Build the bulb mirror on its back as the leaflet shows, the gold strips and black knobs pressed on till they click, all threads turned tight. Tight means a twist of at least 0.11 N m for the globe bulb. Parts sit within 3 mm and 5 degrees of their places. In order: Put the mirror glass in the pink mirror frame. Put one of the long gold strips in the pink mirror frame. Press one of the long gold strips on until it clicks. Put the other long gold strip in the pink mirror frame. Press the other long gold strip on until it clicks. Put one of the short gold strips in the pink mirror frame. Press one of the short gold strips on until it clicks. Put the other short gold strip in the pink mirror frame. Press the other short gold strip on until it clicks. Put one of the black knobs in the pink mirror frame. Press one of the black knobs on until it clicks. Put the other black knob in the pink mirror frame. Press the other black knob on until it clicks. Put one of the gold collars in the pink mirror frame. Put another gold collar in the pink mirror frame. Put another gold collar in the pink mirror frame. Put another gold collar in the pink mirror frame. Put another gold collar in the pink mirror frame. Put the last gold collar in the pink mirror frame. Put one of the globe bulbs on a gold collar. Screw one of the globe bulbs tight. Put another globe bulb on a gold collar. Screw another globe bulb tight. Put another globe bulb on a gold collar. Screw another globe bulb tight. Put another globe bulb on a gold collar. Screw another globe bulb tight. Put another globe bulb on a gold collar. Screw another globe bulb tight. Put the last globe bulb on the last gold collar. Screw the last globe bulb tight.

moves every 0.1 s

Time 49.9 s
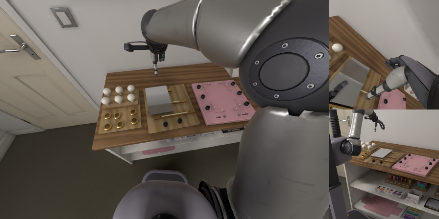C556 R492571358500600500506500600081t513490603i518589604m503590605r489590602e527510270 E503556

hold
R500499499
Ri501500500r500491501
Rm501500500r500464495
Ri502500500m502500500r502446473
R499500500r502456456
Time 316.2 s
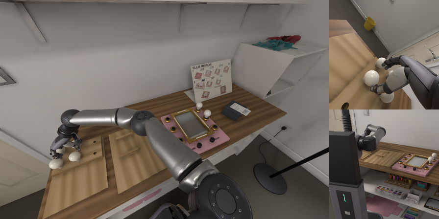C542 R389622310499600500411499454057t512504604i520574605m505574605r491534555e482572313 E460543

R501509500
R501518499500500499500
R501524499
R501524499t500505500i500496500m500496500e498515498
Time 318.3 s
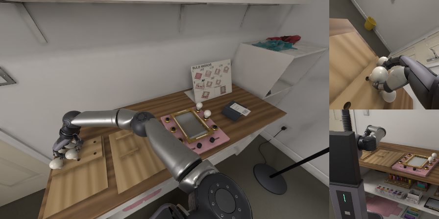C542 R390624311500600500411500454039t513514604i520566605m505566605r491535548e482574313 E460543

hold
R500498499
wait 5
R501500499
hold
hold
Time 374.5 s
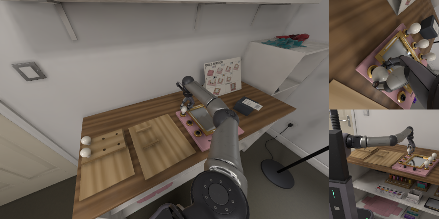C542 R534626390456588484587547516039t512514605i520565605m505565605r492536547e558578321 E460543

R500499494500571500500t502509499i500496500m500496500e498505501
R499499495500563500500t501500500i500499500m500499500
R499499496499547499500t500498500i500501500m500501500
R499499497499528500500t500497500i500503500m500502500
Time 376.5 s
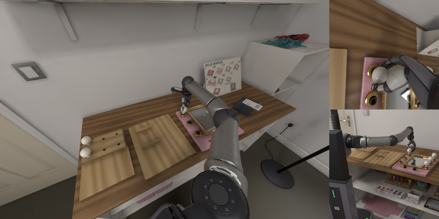C543 R533626391493588453527547584050t512508605i520571605m505571605r492533555e559578321 E460543

R495499498500423500500e500502500
R495499497500423500500e500503499
R496499496500423500500e499502501
R496499495501423500500
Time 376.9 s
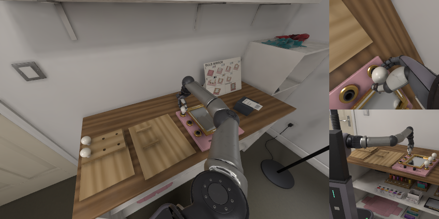C543 R533626390531588464453547575050t512508605i520571605m505571605r492533555e559579321 E460543

R497499495501423500500
R498499494500423500500
R499498494500423500500
R500499494500423501500e498503500
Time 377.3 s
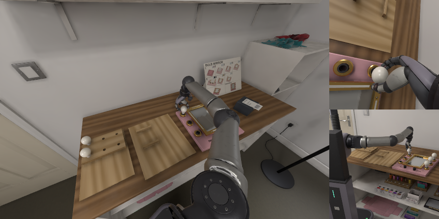C543 R533626390547588500413547513050t512508605i520571605m505571605r492533555e559578321 E460543

R501499494500424501500t500504500i500496500m500496500
R502499495500432501500t500510500i500495500m500495500
R502499496500444500500t500504500i500495500m500495500
R501499497500465500500t501500500i500495500m500495500
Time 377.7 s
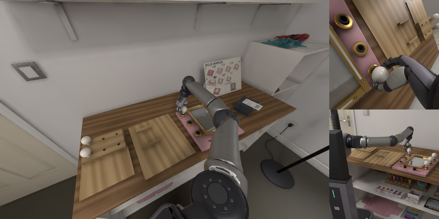C543 R533626390533589533428546448042t513513605i520567605m505567606r492533555e558579321 E460543

R500499499500487500500t500502499i500499500m500498499
R498499500500518500500t500511499i499497500m500496499r500501499
R498499502500545500500t500518497i499494499m500494498r500500497
R497499503500564499500t501518497i499492499m500492498e500502499
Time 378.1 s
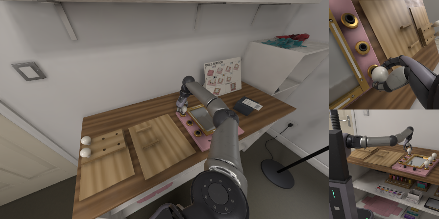C543 R533626390535589531425546452040t512514605i520566605m505566605r492534554e558579321 E460543

R497500504500573499500t501518497i499491499m500491498r500500498
R497500505500576500500m500490498r500500498
R499500505501576500500r500500498
R500499505501576500500t502518496r500500498
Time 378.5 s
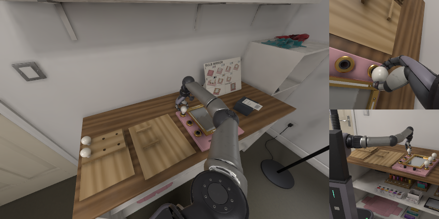C542 R533626390547588494415547522039t512514605i520565605m506565605r492534551e559579321 E460543

R502499505500576500500e500501499
R503499504500577500500r500500498e500503499
R503500503500577500500
R504499502501577500500
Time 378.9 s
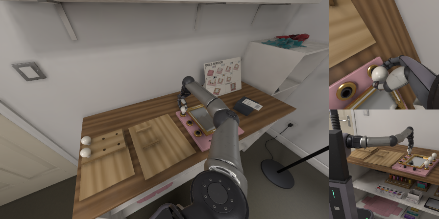C543 R533626391527588461461547579039t513514604i520565605m506565605r492534549e559579321 E460543

R504499501501577499500r500501499
R505499500500577499500
R505500499500577499500
R505499498500577500500r500501499e498502500
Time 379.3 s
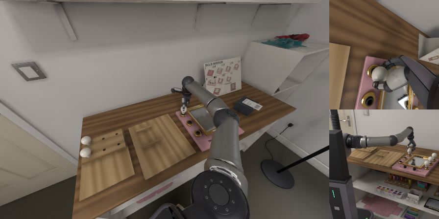C543 R533626391488588454535547581039t512514604i520565605m506565605r492535548e559578321 E460543

R504499497500576500500e498503500
R504500496500576499500e497503501
R503499495500576499500e498502500
R501499494500577499500e498503500
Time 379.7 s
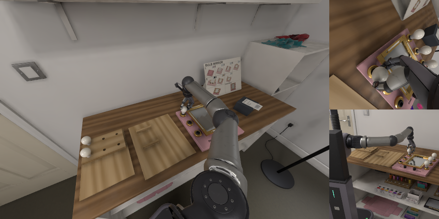C542 R534626390458588478584547527039t512514604i520565605m506565605r492535547e558579321 E460543

R500499494500575499500t502514498i499494499m500493499r500501500
R499499494500567499500t501505500i500498500m500498500r500501500
R499500495500556500500t500499500i500501500m500501500r500499500
R499500496500537500500t500498500i500502500m500502500r500499500
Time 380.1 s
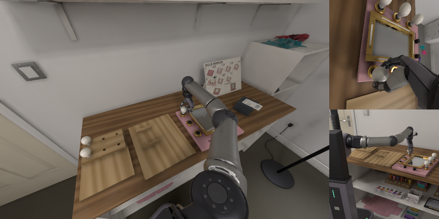C543 R534626390455588514579546461041t512513605i520566606m506566606r492536547e558579321 E460543

Rt500497500i500503500m500503500
Rt500496500i500504500m500504500
Rt501496500r500499504
hold
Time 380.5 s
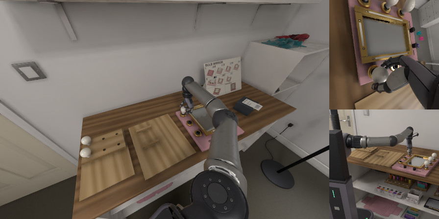C543 R534627390458588521572546448049t512509605i520570606m506570606r492535548e558579321 E460543

Rt501499500r500499506
R500499500500488500500r500500505
R500499502500466500500
R500499504500446500500
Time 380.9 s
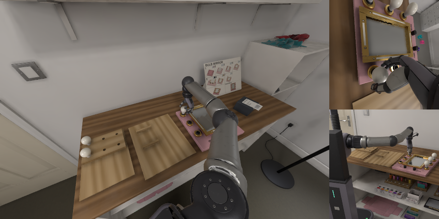C543 R534627390456588516577546457050t512508605i520571606m506571606r492534555e558579321 E460543

R500498504500434500500e500500500
R499498504500430500500e501501499
R498499504500428500500e501501499
R497499503500427500500e502501498
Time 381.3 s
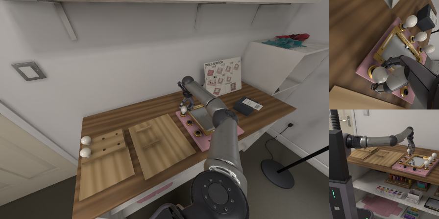C543 R534626390457588481586547521050t513508605i520571606m506571606r492534555e558579321 E460543

R496499503500427500500
R495499502500427500500
R495499501500427500500
R495499500501427501500
